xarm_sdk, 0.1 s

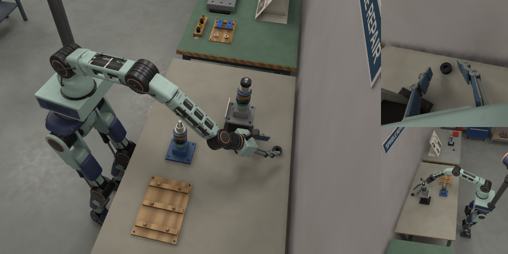R 846 103 926, 63 57 -52, 66 -75 0, 72. Base. Camera 856 -799 2061, -24 59 -77, 93 37 0
arm.set_servo_cartesian([846.0, 103.0, 926.1, -179.5, -58.3, 41.2])
arm.set_gripper_position(444)
base.move(0.0, 0.0, 0.0)

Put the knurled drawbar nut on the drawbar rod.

arm.set_servo_cartesian([858.1, 118.6, 917.1, -180.4, -58.2, 41.0])
base.move(0.0, -0.2, 0.0)
